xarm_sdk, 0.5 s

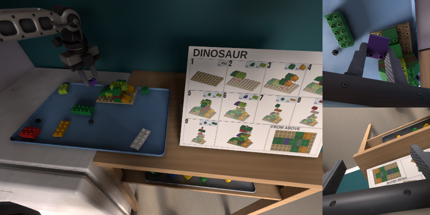R 267 -302 233, 0 0 -100, 0 100 0, 110. L 499 399 103, 0 0 -100, 94 -35 0, 30. Base. Head 15 46. Camera 118 21 434, 67 18 -72, 26 -97 0
right.set_servo_cartesian([267.3, -302.4, 232.7, -180.0, 0.0, 179.9])
right.set_gripper_position(850)
left.set_servo_cartesian([498.8, 399.0, 102.6, -179.8, 0.0, 69.5])
left.set_gripper_position(234)
base.move(0.0, 0.0, 0.0)
head.move(14.9, 45.9)

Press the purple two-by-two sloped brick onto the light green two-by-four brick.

right.set_servo_cartesian([267.3, -302.5, 232.6, -180.0, 0.0, 179.9])
left.set_servo_cartesian([539.8, 339.8, 102.5, -179.9, -0.2, 98.8])
left.set_gripper_position(157)
base.move(0.1, 0.0, 0.0)
